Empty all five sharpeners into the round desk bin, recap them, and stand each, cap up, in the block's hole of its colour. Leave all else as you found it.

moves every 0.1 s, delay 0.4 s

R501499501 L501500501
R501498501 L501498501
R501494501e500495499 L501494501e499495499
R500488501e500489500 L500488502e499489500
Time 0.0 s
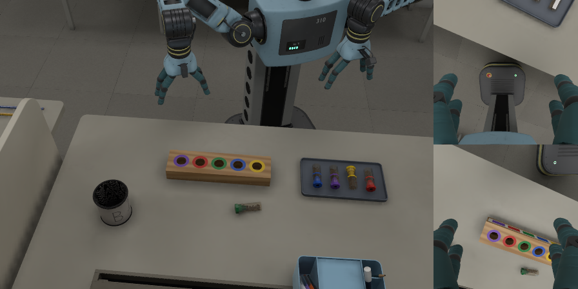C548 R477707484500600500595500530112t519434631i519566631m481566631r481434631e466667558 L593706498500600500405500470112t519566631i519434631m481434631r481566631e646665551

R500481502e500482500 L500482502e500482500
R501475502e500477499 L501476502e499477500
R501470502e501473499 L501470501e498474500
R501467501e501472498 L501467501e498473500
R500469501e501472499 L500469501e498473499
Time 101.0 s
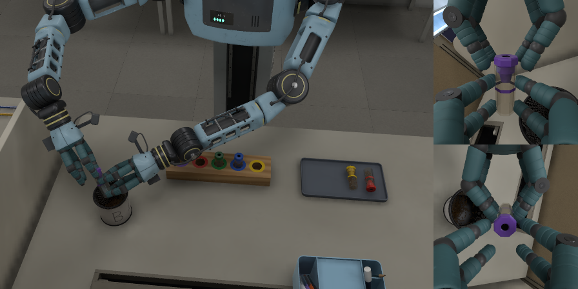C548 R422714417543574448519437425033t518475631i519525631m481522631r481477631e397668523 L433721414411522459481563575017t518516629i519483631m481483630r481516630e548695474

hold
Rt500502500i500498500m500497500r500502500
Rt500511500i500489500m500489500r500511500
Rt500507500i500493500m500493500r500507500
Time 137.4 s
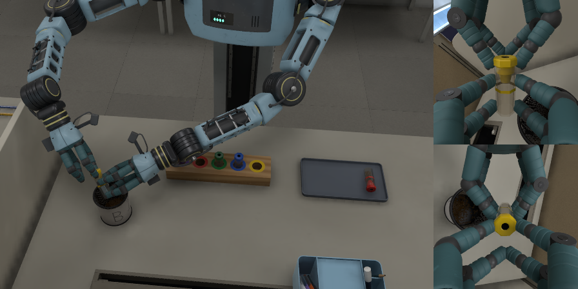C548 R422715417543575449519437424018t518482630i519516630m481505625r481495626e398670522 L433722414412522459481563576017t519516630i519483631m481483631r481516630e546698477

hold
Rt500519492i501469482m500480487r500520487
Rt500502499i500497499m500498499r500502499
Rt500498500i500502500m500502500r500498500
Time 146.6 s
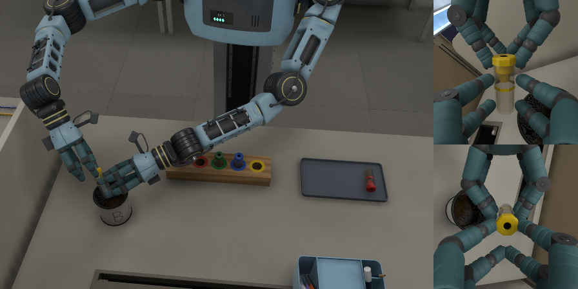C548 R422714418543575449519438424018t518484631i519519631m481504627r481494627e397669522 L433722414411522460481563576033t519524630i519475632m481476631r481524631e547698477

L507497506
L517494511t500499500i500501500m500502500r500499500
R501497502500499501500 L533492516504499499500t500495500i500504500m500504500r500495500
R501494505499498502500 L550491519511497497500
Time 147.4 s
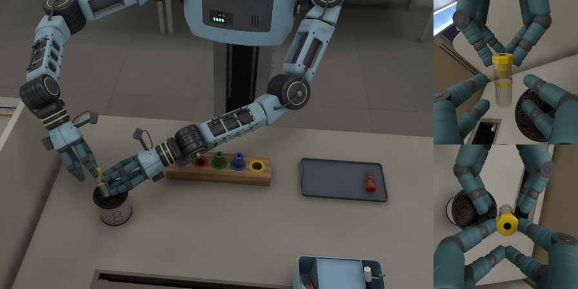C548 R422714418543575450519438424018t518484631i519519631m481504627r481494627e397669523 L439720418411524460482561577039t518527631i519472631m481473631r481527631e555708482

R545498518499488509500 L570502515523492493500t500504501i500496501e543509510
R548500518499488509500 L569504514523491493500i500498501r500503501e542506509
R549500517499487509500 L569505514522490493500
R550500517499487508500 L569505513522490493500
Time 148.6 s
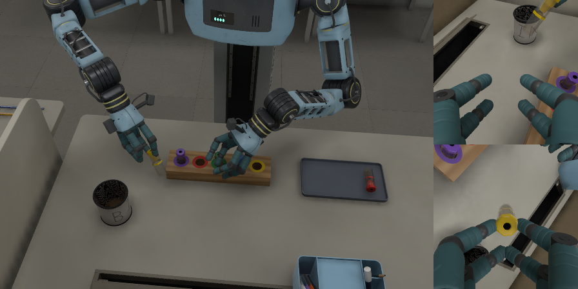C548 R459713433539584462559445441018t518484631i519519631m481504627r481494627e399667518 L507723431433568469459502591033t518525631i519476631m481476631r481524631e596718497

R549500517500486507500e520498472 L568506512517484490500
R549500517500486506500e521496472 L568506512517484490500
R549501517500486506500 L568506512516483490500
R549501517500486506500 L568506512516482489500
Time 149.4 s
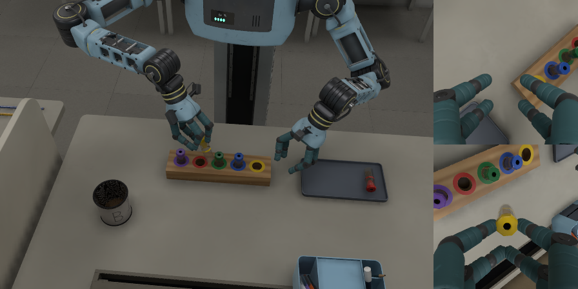C548 R492714443535590473582457463018t518484631i519519631m481504627r481494627e411666501 L554728438459589480428481567033t518525631i519476631m481476631r481524631e617711507

R544515512500486505500 L568508512512481488500e528470516
R539520509500487505500i501459473 L567508512511481487500e525469515
R531524505500489503500 L565511512510481487500e520473514
R521525502500493502500 L561514511508481487500e514480513
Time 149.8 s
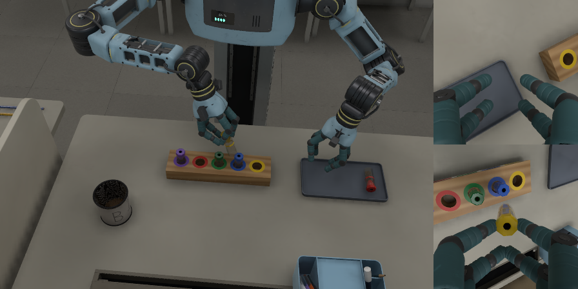C548 R508715449533592479590463478018t518484631i519519631m481504627r481494627e423666492 L577730442474596488413483547033t518525631i519476631m481476631r481524631e627702513

R512521500 L548516509507484489500
R506516499 L530517506505488491500
L514515504503493494500
R500504500 L505509502
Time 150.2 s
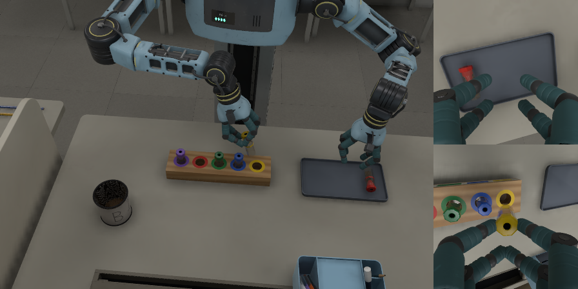C548 R521722451530594484594468491018t518484631i519519631m481504627r481494627e433669486 L600734446490599495404491525033t518525631i519476631m481476631r481524631e634694518

hold
R499500501
hold
hold
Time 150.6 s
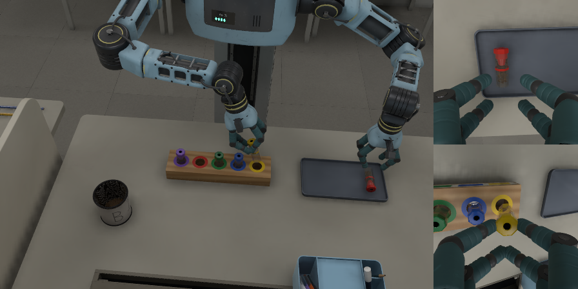C548 R524727451530594484595468493018t518484631i519519631m481504627r481494627e435671486 L610739447499600500401499512033t518525631i519476631m481476631r481524631e635693520

hold
hold
R498500501 L498499501
L497500500
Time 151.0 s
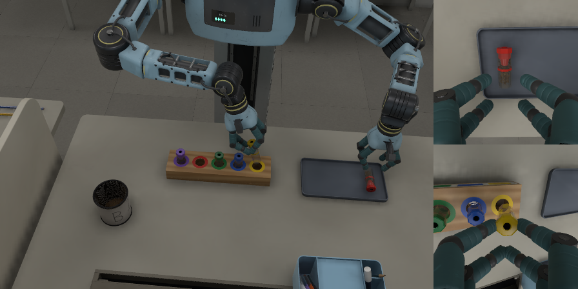C548 R524727450530594484595468493018t518484631i519519631m481504627r481494627e435671486 L611740447500600500401500511033t518525631i519476631m481476631r481524631e635693520

R497500501
hold
hold
hold
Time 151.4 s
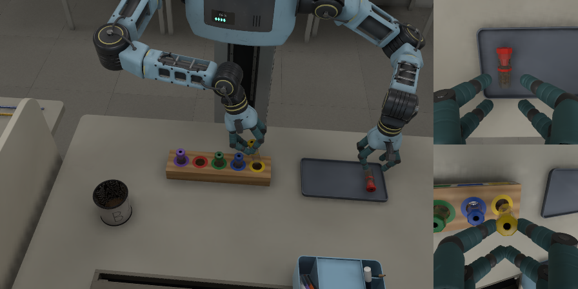C548 R523727450530594484595468493018t518484631i519519631m481504627r481494627e435671486 L610740447500600500401500511033t518525631i519476631m481476631r481524631e635693519

hold
hold
hold
hold
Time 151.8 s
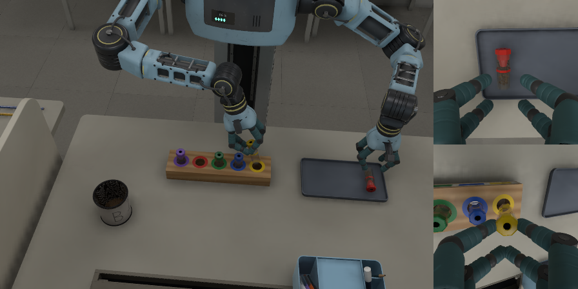C548 R523728450530594484595468493018t518484631i519519631m481504627r481494627e435671486 L610740447500600500401500511033t518525631i519476631m481476631r481524631e635693519

hold
hold
hold
hold
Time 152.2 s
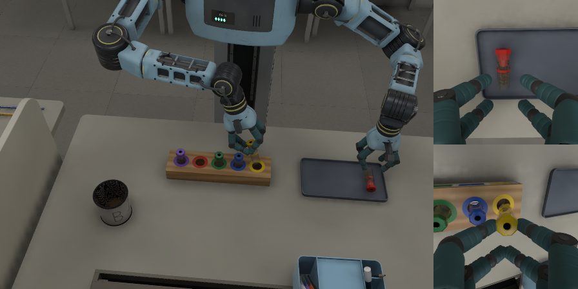C548 R523728450530594484595468493018t518484631i519519631m481504627r481494627e435671486 L610740447500600500401500511033t518525631i519476631m481476631r481524631e635693519

Rt501525488
hold
hold
hold
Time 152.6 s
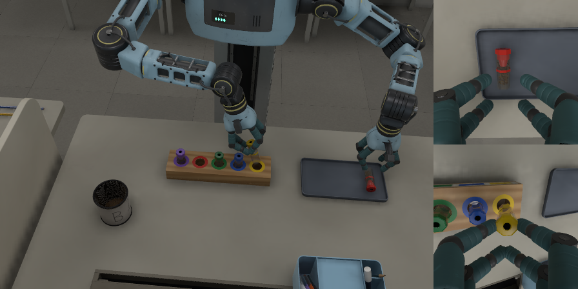C548 R523728450530594484595468493018t518484631i519519631m481504627r481494627e435671486 L610740447500600500401500511033t518525631i519476631m481476631r481524631e635693519

hold
hold
hold
R501507500501499499500 L501509501500499500500
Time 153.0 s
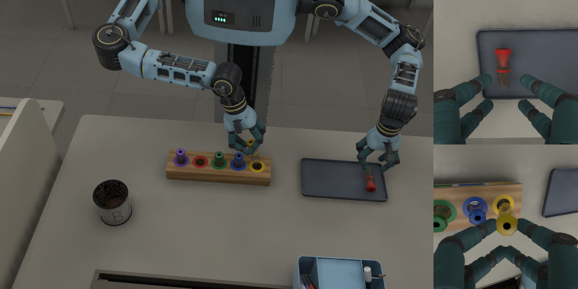C548 R523728450530594484595468493018t519484631i519519631m481504627r481494627e435671486 L610740447500600500401500511033t518525631i519476631m481476631r481524631e635693519

R503514498502498497500 L502519500
R503516498 L502530500
R502512499 L501534500
R498507501 L500531501
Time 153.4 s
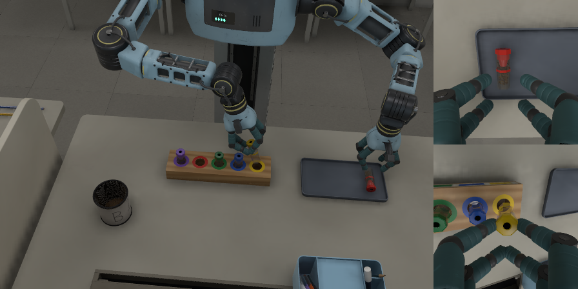C548 R523728450530594484595468493018t519484631i519519631m481504627r481494627e435671486 L610740447500600500401500511033t518525631i519476631m481476631r481524631e635693519

R497503503501500501500 L500523501t500494500i500506500m500505500r500494500
R499502501503500505500 Lt500488500i500512500m500511500r500488500
R504501498506500510500 L500505501t500488500i500512500m500511500r500488500
R509502496508500515500i501459472 Lt500497499i500506498m500505499r500494498
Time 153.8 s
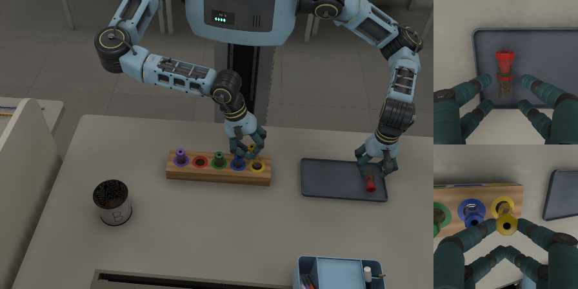C548 R524732450533594487594466494018t519484631i519519631m481504627r481494627e435674486 L611750447500600501401500510033t518525631i519476631m481476631r481524631e633695520

R512503495509500517500 Lt500485492i500526487m500525488r500475487
R513504495508500517500 L500501501500499500500t500473483i500542470m500541471r500459470
R511504496507500515500 Lt500467478i500547461m500547462r500453461
R507503498505500510500 Lt500468480
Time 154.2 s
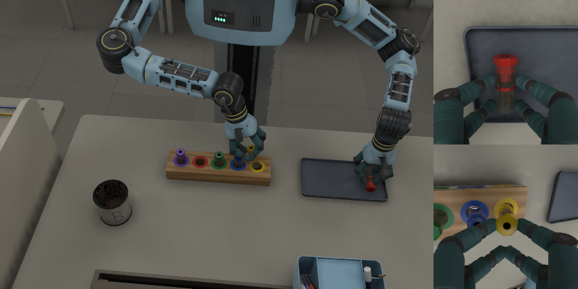C548 R524733449526596491596473493018t519484631i519519631m481504627r481494627e442673484 L611754447500600500401500511020t518517632i519481632m481481632r481518632e633696520

R503501499
hold
hold
hold
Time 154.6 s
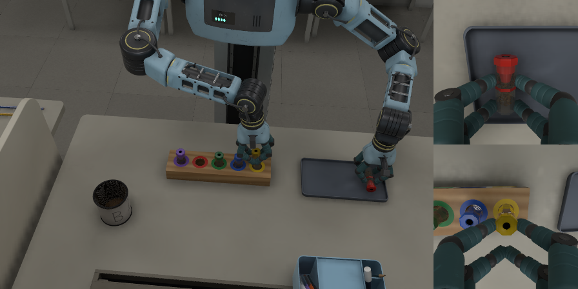C548 R528735448508600500599492491018t519484631i519518631m481504627r481494627e456671481 L611755447500600500400500510017t518516629i519483631m481483631r481516630e633696520

hold
hold
hold
Rt499526488i501459472
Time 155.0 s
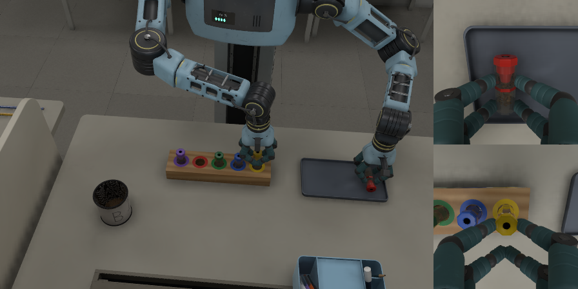C548 R528735447505600502599495491018t519484631i519518631m481504627r481494627e458671481 L611754447500600500400500510017t518516629i519483631m481483631r481516630e633696520

Ri501459472
Ri501459472
Ri501460473
Rt500526488i501460474m500476483r500525483
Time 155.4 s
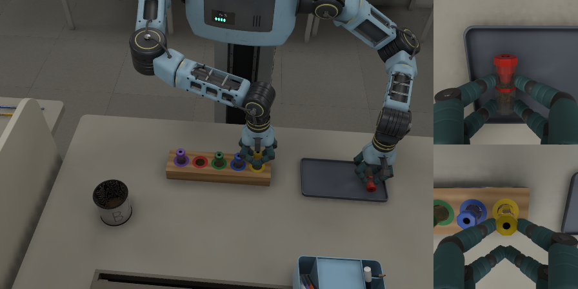C548 R528735447505600502599495491018t519484631i519518631m481504627r481494627e458671481 L611754447500600500400500510017t518516629i519483631m481483631r481516630e633696520

Ri501461474
Rt501525488i501461474m500476484
Ri501461474r500524483
Ri501461475
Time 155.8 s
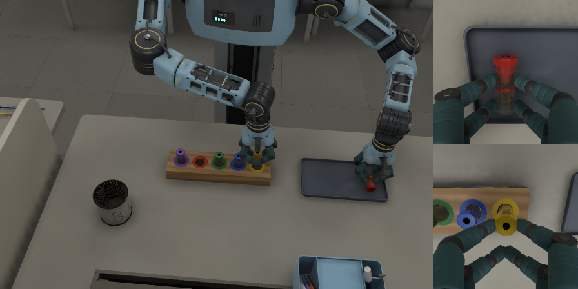C548 R528735447505600502599495491018t518483631i519518631m481504627r481494627e458671481 L611754447500600500400500510017t518516629i519483631m481483631r481516630e633696520

Rt500525488i501461474
Ri501461474
R500503501500500501500i501461474 L499493501t500469481m500546461
R501509501501500502500i501461474r500525483 L499484501
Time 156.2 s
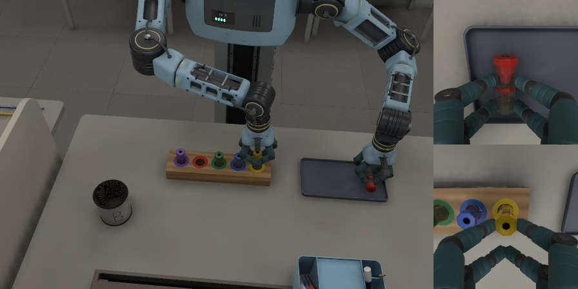C548 R528735447505600502599495491018t519483631i519518631m481504627r481494627e458671481 L611754447500600500400500510017t518516629i519483631m481483631r481516630e633696520

R501513501501500503500i502461474 L496470501498504502500
R501514501t500524489i502462476m500477484r500524484 L490457500495510505500
R500511501t500512496i501480492m500488494r500512494 L477453499493516509500
Rt500499500i500501500m500501500r500499500 L463456496493519510500e503494494
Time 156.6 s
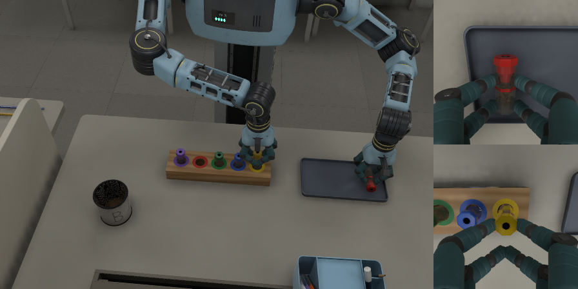C548 R528736447505600502600495491018t519483631i519518631m481504627r481494627e459671481 L611754447500600500400500510017t518516629i519483631m481483631r481516630e633696520

R499495501t500498500i500502500m500502500r500498500 L450465495493521511500e501495486
R499483501t500496500i500504500m500504500r500496500 L441473493493522511500t500470482
R495469500498503499500t500491500i500509500m500514502r500488502e490483497 L437481492492522511500
R489457499496507497500t500491499i500510500m500516503r500486502e478477497 L435487492490521511500
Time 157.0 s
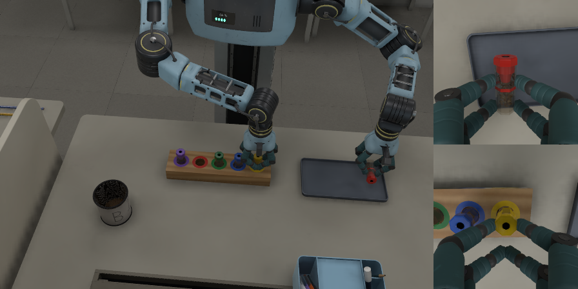C548 R529740447502600503600498491019t519483632i519518631m481505627r481494628e461673482 L606741446493600495402494521017t518516629i519483631m481483631r481516630e634694521

R479453498495512495500t500495499i500505500m500515503r500486502 L434490492489521511500
R467457497494514494500i500499500m500510502r500491502 L433492493488521510500
R457466495494515493500t500501500r500494501 L433493492488521510500
R451476493494515493500i500498500 L433494492487520510500
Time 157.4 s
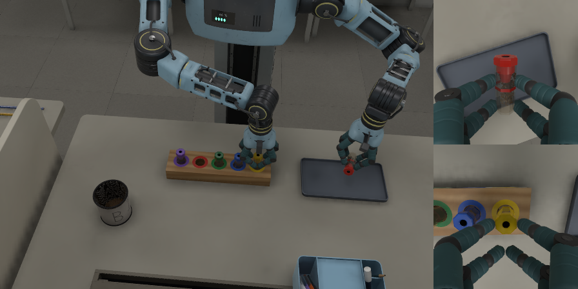C548 R528734447503600502599497489032t519476632i519525631m481512628r481487629e458669481 L587732443480598490412487545017t518516629i519483631m481483631r481516630e633694514

R448483492495515493500 L433495492486520510500
R447488493495514494500m500501500 L433495492485519509500
R448489493495514493500 L433494492484519509500
R449490493495513493500e455499525 L433494492484519509500
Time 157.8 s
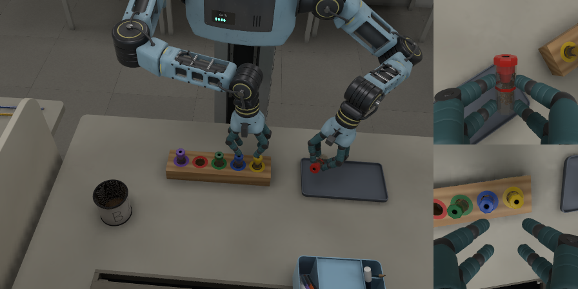C548 R518721445510599493596489475037t519473631i519526631m481524631r481476631e441664483 L566730440467593484426485566017t518516629i519483631m481483631r481516630e628698507

R450491493496513493500e458498527 L433494492483518508500
R451491493496512493500e463498527 L433495492482518508500
R452491493496512493500 L434495492482517507500
R454491494496512493500 L434495492481517507500
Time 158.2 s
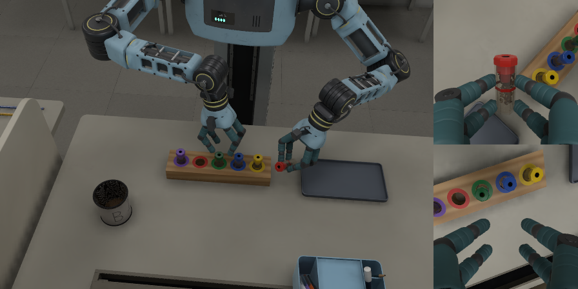C548 R501717442516598485589479460036t519474631i519526631m481525631r481474631e424664490 L544728437454586478444491582017t518516629i519483631m481483631r481516630e619705500

R455492494497512493500 L433494493481516507500
R456492494497511493500 L434494493480516507500
R458492494497511493500 L434495493479515507500
R459492494497510493500 L434495492479514506500
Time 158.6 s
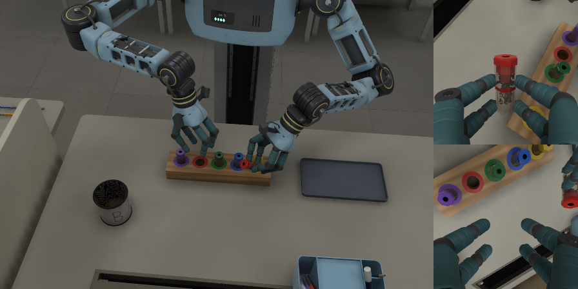C548 R485714439522595478581470449036t519474631i519526631m481526631r481474631e411663500 L522726434442577473462504592017t518516629i519483631m481483631r481516630e608711494

R460493494497510493500 L434495492478513506500
R461493494497510493500 L434495492478513506500
R462493495498509493500 L435496491477512505500
R464492495498509493500 L435496490477512505500t500470483i500547460m500546460
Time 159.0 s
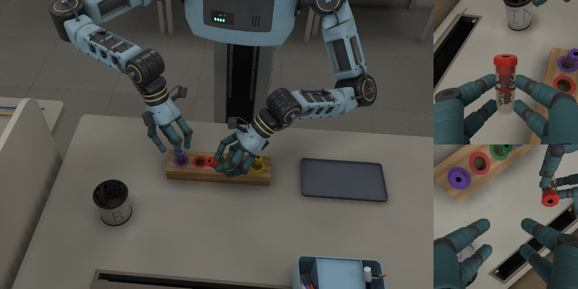C548 R470711437526592471571461441036t519474631i519526631m481526631r481474631e403664510 L500725431432566469478522595017t518516629i519483631m481483631r481516630e595714489

R466493495498508493500e490497520 L435496489476511505500
R467493495498508493500 L436496487476510505500t500467480i500547461m500546462r500453461
R468493495498508493500 L437497485476509505500
R469493496498508494500 L437497483475508504500
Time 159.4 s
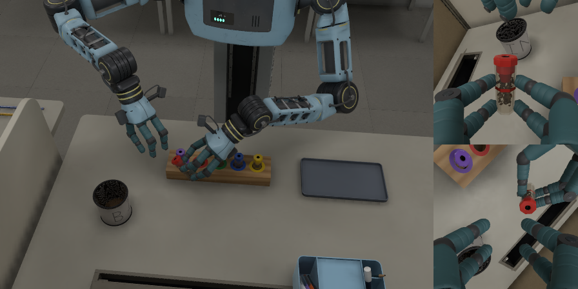C548 R457709434531589465560454435036t519474631i519526631m481526631r481474631e398665519 L478723427423554465490544589017t518516629i519483631m481483631r481516630e581714485

R470494496498508494500 L438498482475508504500
R471494496499507494500 L440499481476507504500
R472494496499506494500 L450500481479505503500
R474494496499506494500 L464499484483503502500
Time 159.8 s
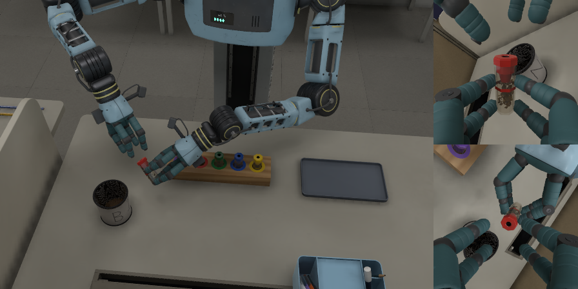C548 R446706433534585461550448430036t519474631i519526631m481526631r481474631e395664525 L456722422417540462496565576017t518516629i519483631m481483630r481516630e566710481

R476494496499506494500 L480498487476505495500
R477495496499506495500 L492497492461509486500
R478496496499506495500 L499498495447513477500
R478497496499505495500 L501498499440515473500
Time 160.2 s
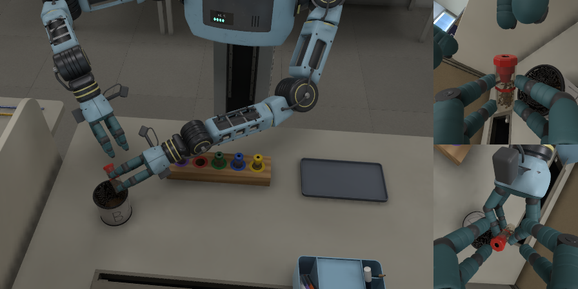C548 R436705431537582457540444428036t519474631i519526631m481526631r481474631e394664529 L436722416412526460498582557017t518516629i519483631m481483630r481516630e550699476

R479498496499505495500 L502498501437516471500
R481499495499504495500 L502498502437516471500
R483500494499504496500 L502499502437516471500
R485502492499504496500 L501499502437516471500
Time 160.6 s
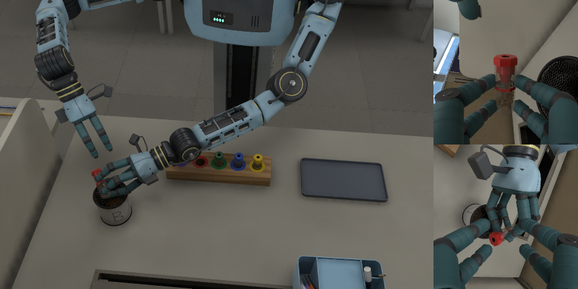C548 R428703429539579453531441426036t519474631i519526631m481526631r481474631e394664531 L432722413412522459517597515017t518516629i519483631m481483630r481516630e546692472

R489505492499504497500 L501499502448513476500
R493507491499503497500 L501499502465508484500
R497508492
R500509492500502499500 L502499501497501498500
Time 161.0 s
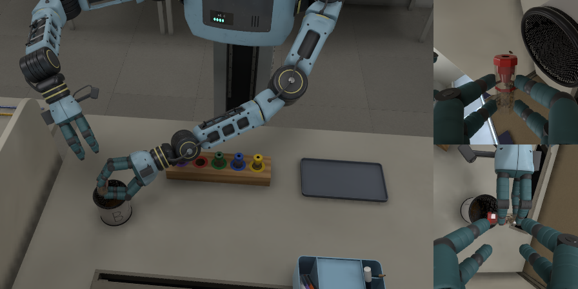C548 R421703427542576451524438425036t519474631i519526631m481526631r481474631e394665531 L432721413411522459543571444017t518516629i519483631m481483630r481516630e547691472

R503509493 L502499501515496507500
R505508494 L502499501535491516500
R505507495500500500500 L502499501551487524500
R505506496 L501499502559485528500
